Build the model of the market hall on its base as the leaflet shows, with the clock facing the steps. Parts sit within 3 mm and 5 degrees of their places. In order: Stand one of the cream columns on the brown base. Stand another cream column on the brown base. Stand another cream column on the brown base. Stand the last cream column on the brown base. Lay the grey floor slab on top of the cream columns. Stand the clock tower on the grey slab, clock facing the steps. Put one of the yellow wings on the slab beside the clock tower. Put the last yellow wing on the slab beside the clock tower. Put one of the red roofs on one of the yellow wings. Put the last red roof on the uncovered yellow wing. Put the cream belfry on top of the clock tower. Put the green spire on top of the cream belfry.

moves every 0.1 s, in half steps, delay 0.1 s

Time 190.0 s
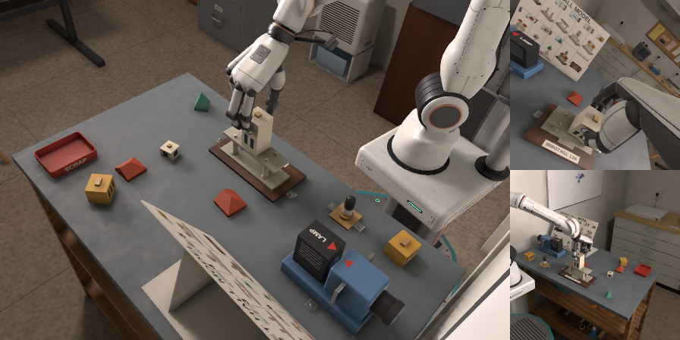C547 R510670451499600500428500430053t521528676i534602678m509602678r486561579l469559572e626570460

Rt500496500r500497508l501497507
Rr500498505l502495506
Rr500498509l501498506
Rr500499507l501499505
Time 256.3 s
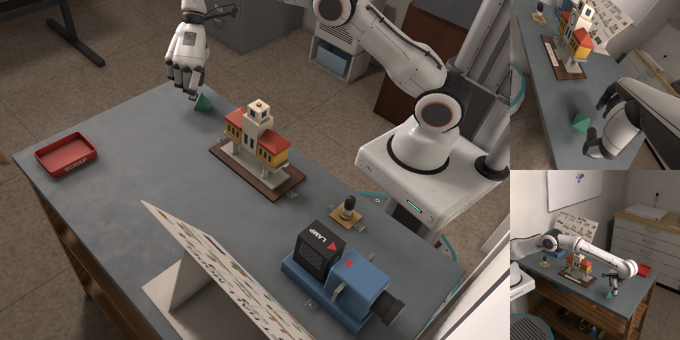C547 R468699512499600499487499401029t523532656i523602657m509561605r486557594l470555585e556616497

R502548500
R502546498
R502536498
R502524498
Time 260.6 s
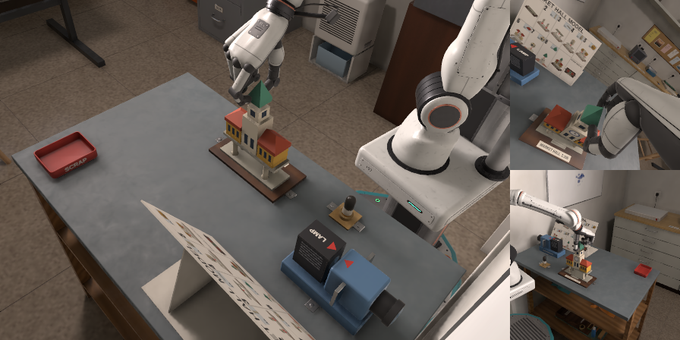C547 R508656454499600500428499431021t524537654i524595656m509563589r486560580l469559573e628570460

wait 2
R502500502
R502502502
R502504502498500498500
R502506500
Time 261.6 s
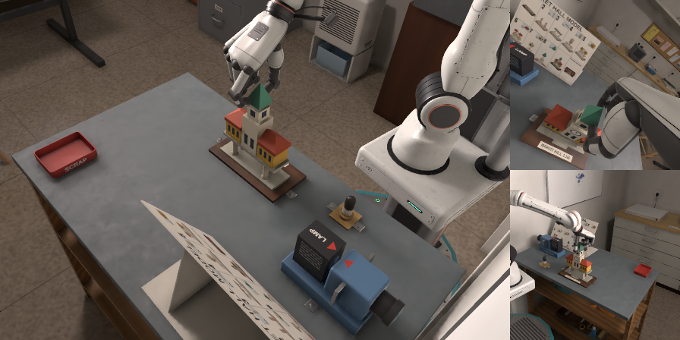C547 R509658454500600498427499432021t524537654i524595656m509563589r486560580l469559573e627570460

R500508500
R500510500
hold
R502502500
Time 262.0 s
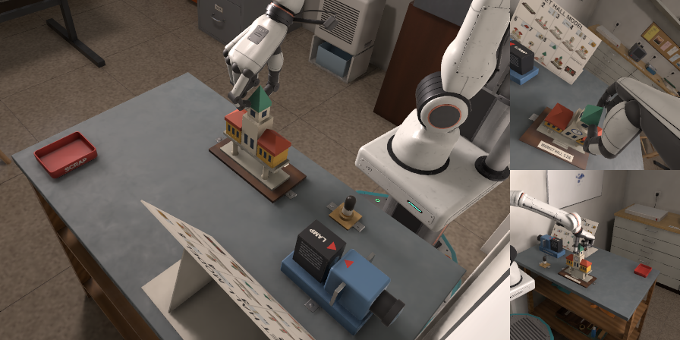C547 R509660454500600498427499432021t524537654i524595656m509563589r486560580l469559573e627570460

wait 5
Rt500504499i501496499
Rt500500499i500499500
Rt500499500i500501500
Rt500499500i500502500
Rt500498500i500502500
Rt500497501i500502500
R500500500t499496501i499503500
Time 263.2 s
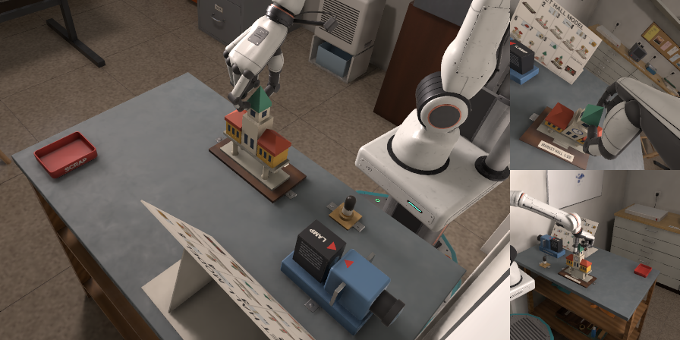C547 R509661454499600498427498432024t524535654i524598656m509563589r486560580l469559573e627570460

Ri499503501m500499505r500498503l501498503
Rm500499508r500499505l500499505
Rm500500508r500499504l500499504
Rm500500509r500499509l501498507
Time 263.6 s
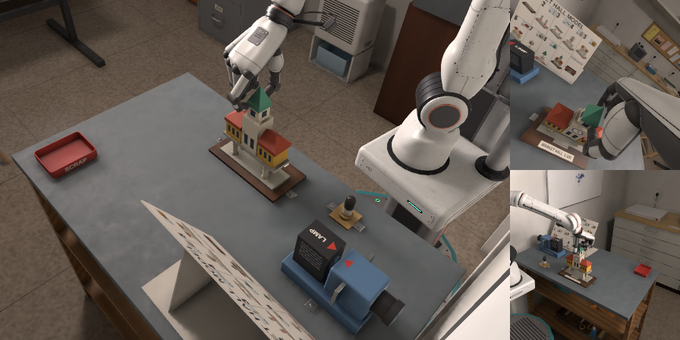C547 R509661454499600498427498432029t523532655i523601657m509562594r486558583l469557575e627570460

Rm500500508r500499507
Rr500499506l501499506
Rm500500502r500500503
hold
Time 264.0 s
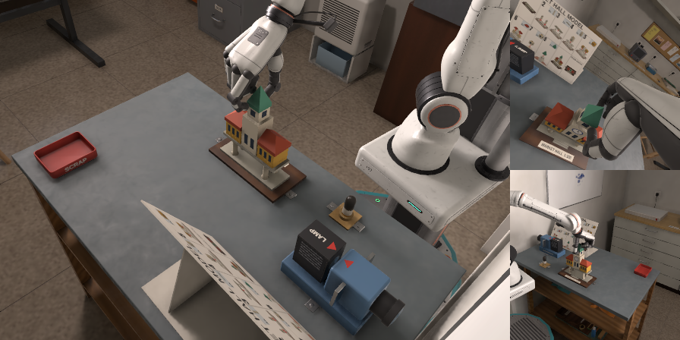C547 R509661454499600498427498432029t523531655i523601657m509562604r486557592l470555583e627570460

Rm500500501
R500486500
R502464500
R502438500
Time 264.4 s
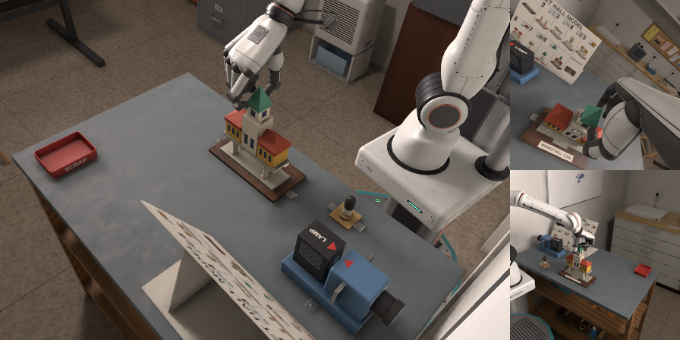C547 R509659454499600498427498432029t523531655i523601657m509562606r486557594l470555585e627570460

R502418500
R500406502
R500402502
R500416502
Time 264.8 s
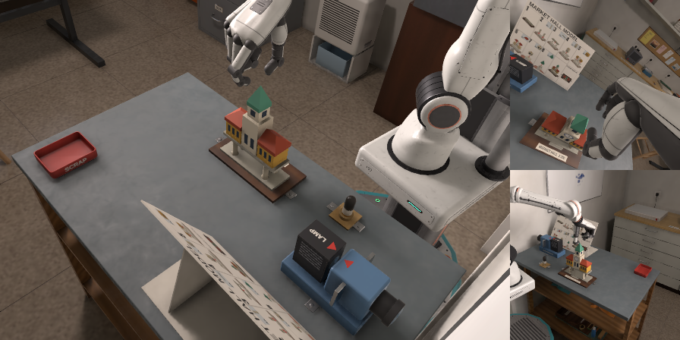C547 R509641454499600498427498432029t523531655i523601657m509562606r486557594l470555585e630570459

R502432500
R502460500
R500482500
hold
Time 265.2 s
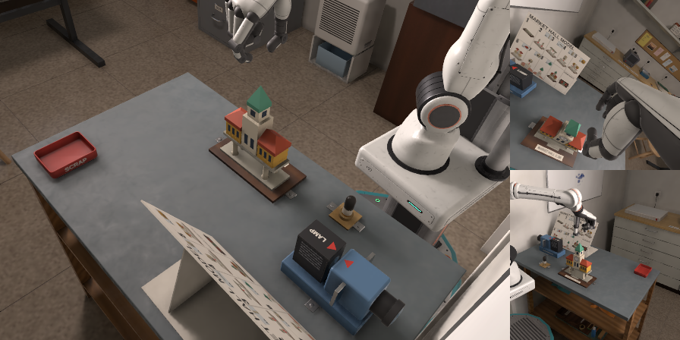C547 R509628455499600499427498432029t523531655i523601657m509562606r486557594l470555585e631570459

hold
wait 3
R500502500
hold
hold
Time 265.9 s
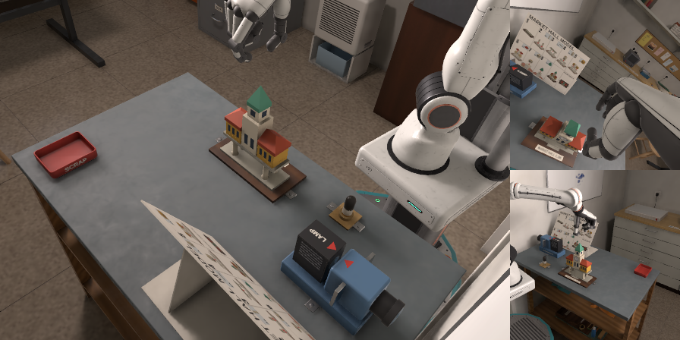C547 R509628454499600498427498432029t523531655i523601657m509562606r486557594l470555585e630570459

hold
hold
hold
hold
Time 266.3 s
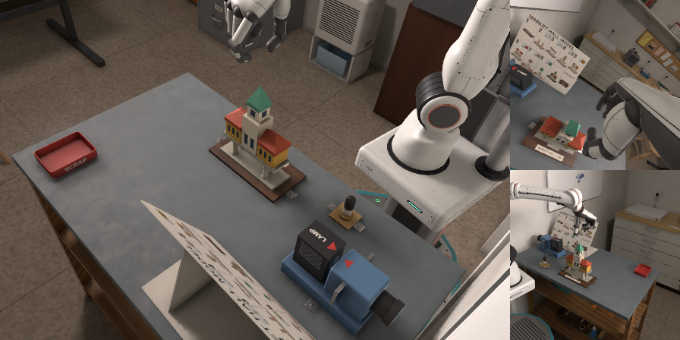C547 R509628454499600498427498432029t523531655i523601657m509562606r486557594l470555585e630570459

hold
hold
hold
hold
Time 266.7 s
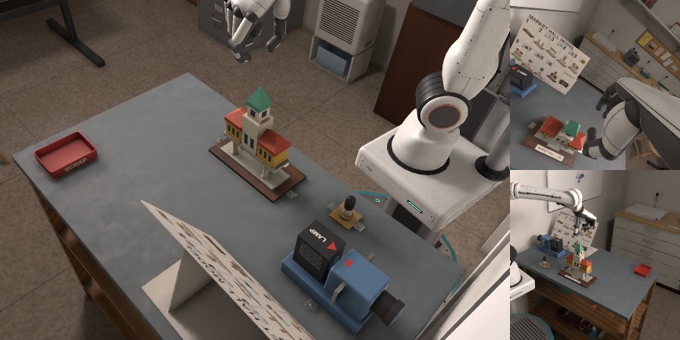C547 R509628454499600498427498432029t523531655i523601657m509562606r486557594l470555585e630570459

done
